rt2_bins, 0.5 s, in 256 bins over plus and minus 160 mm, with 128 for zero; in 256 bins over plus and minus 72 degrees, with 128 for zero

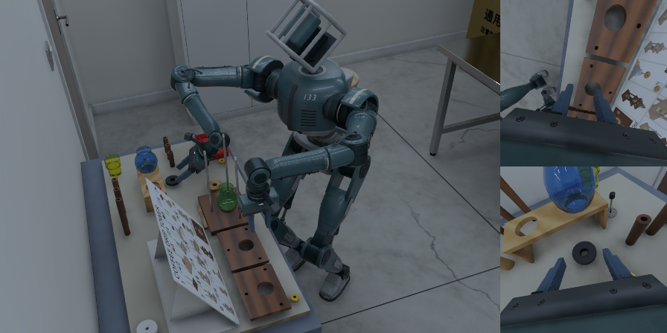R 493 -258 63, 55 -53 -64, -70 -71 -1, 70. L 587 226 160, 0 0 -100, 87 -49 0, 39. Base. Camera 1401 987 1252, -57 -55 -61, -67 74 -5

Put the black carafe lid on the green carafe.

0 141 116 114 128 129 127 94 128 128 128 128 128 128 165 128 128 128
